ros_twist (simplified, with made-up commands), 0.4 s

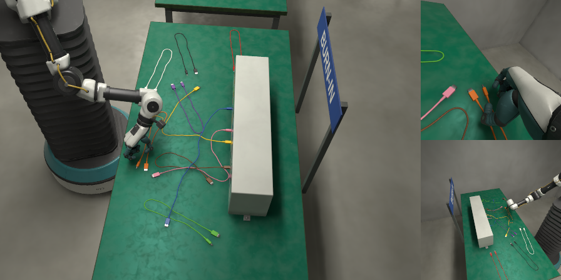R 260 -586 31, 8 -28 -96, -95 -30 1, 22, tips 16 21 106, 16 73 108, 6 43 74, -10 40 66, -22 39 59. Base. Camera 272 -1454 1344, 17 55 -82, 97 -25 3

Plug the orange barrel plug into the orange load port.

twist: {linear: {x: 0.011, y: -0.023, z: -0.018}, angular: {x: 0.00, y: 0.00, z: 0.04}}
gripper: {position: 0.022}
thumb: {thumb_x: 0.000, thumb_y: 0.000, thumb_z: 0.000}
index: {index_x: 0.000, index_y: 0.000, index_z: 0.000}
middle: {middle_x: 0.000, middle_y: 0.000, middle_z: 0.000}
ring: {ring_x: 0.000, ring_y: 0.000, ring_z: 0.000}
little: {little_x: 0.000, little_y: 0.000, little_z: 0.000}
cmd_vel: {linear: {x: 0.000, y: 0.000}, angular: {z: 0.000}}
